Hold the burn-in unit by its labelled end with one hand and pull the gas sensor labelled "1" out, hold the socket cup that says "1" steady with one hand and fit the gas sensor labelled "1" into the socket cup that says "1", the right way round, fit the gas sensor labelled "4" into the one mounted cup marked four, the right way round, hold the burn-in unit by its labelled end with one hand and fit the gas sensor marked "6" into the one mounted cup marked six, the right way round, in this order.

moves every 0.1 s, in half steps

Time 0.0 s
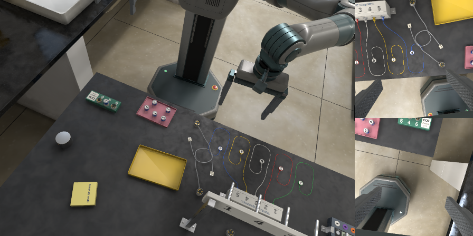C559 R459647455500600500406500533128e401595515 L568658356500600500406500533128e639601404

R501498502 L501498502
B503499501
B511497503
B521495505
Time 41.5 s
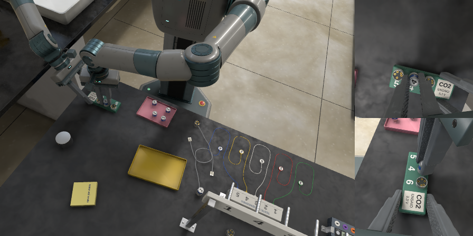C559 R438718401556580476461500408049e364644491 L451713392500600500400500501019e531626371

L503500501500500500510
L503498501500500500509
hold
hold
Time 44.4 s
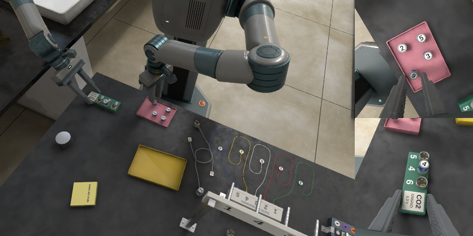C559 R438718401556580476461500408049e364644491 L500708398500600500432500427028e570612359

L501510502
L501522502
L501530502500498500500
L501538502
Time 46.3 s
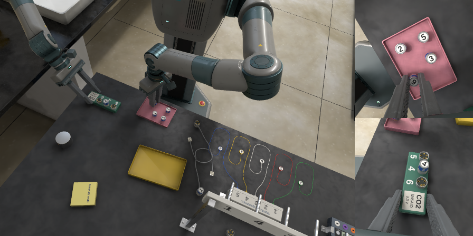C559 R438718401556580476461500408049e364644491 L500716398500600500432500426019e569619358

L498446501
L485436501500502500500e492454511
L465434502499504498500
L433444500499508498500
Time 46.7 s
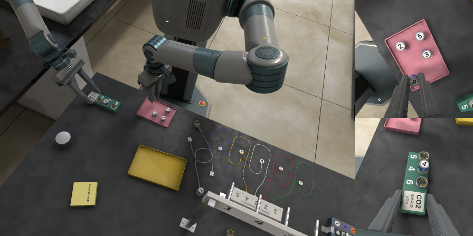C559 R438718401556580476461500408049e364644491 L499708398500600500432500427019e569612360

L405458498500510500500
L382470496500512500500
L367478497500514500500
L358482497499516503500
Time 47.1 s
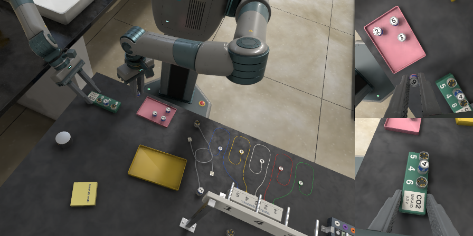C559 R438718401556580476461500408049e364644491 L480701397501600501427501432019e554611364

L356484497499516503500
L360486496499514503500
L367492497499514503500
L386498496497512504500
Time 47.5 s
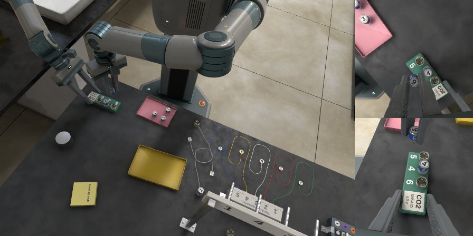C559 R438718401556580476461500408049e364644491 L456698396501600501421502438019e535614371

L411504497497510504500
L445510498
L470512499
hold
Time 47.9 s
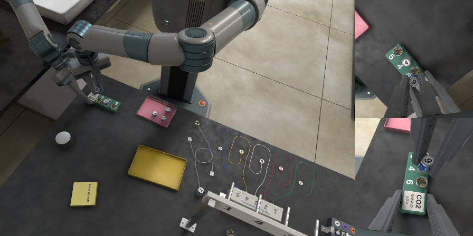C559 R438718401556580476461500408049e364644491 L444700396500600500419500442019e525618377

hold
L502500499
hold
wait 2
L503504501e495502503
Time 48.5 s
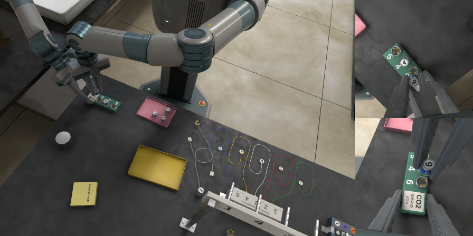C559 R438718401556580476461500408049e364644491 L443701396500600500419500442019e525618377

L503512501e495506503
L503524501e496510502
L503534501
L504538500
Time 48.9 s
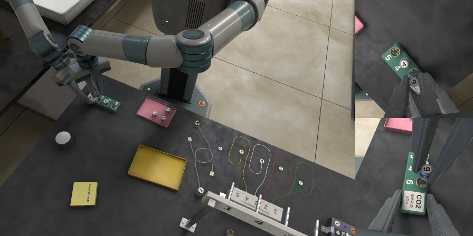C559 R438718401556580476461500408049e364645491 L443705396500600500419500442019e525619377

L504538500
L503530501
L503522501
hold
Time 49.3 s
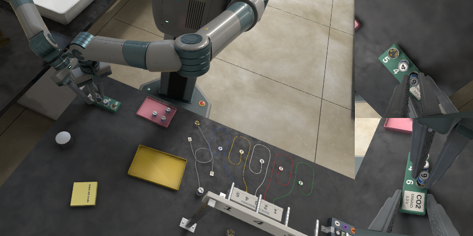C559 R438718401556580476461500408049e364645491 L444710396500600500419500442019e524622377

hold
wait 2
L501500502
L501502502
L501508502
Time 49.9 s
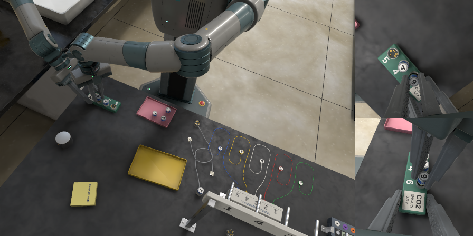C559 R438718401556580476461500408049e364645491 L443711396500600500419500442019e524623376

L503510501
L503514501
L503516501
L503520501
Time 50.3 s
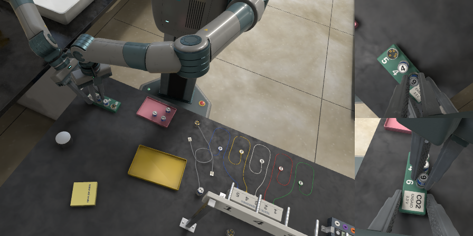C559 R438718401556580476461500408049e364645491 L444712396500600500419500442019e524624376

L503524501
R503504501 L503524501
L503524501
hold
hold
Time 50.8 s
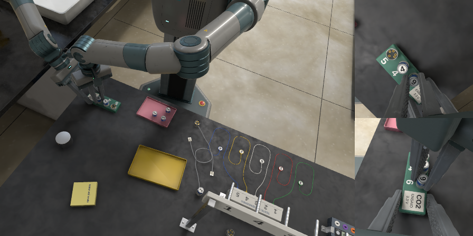C559 R438718401556580476461500408049e364645491 L444713396500600500419500442019e524625376

R503502501 L503508501
R503500501501500502519 L503500501500500500510
R503498501 L503498501500500500509
R503496501
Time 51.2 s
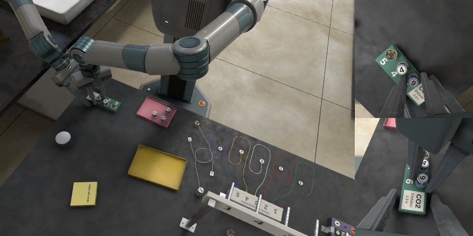C559 R438718401555580477461500408068e364645491 L443714395500600500419500442028e524625376

hold
R502494504 L504494503
R502490504 L501490502
R497480504 L501480502
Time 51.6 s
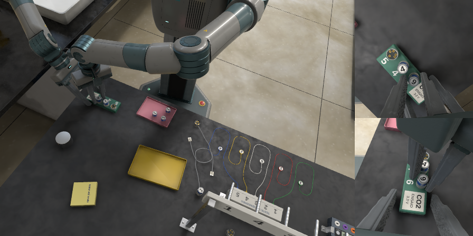C559 R438717401555580477461500408068e364644491 L443712396500600500419500442028e524624376

R490462507 L503460501
R482444509 L507440501
R470424515 L513414498
R457410521 L518396496500500500540
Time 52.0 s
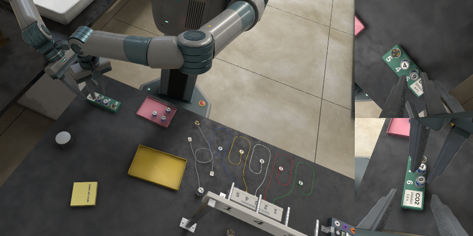C559 R434708403555580477461500408068e363642495 L444702395500600500419500442030e526619376

R450406525 L522388494500502500540
R450414525 L523394493500502500525
R461434519 L520416495
R471452514 L516442497
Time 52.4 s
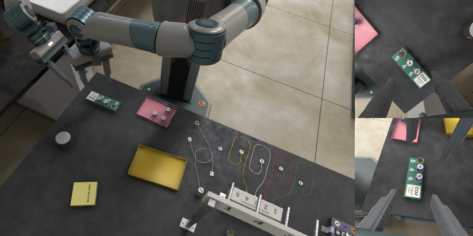C559 R426695406555580476461500408068e364637503 L447686394499600500418499442070e530609375

R484474508 L510468497
hold
hold
hold
